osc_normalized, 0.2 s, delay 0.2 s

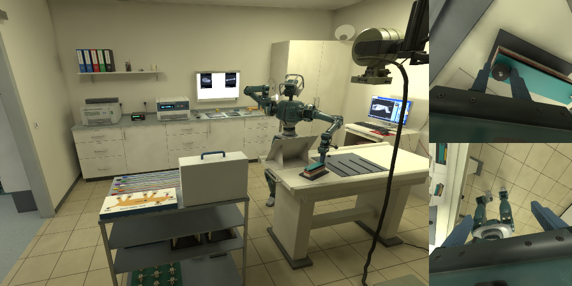R 319 -149 429, 0 0 -100, 0 -100 0, 110. L 489 496 100, 0 0 -100, 100 -9 0, 37. Base. Camera 2361 906 876, -72 -61 -34, -64 77 -1

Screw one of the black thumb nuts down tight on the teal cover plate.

[0.000, 0.000, 0.000, 0.000, 0.000, 0.000, -1.00, 0.004, 0.004, 0.003, 0.001, 0.002, 0.354, 0.51, 0.000, 0.000, 0.000]
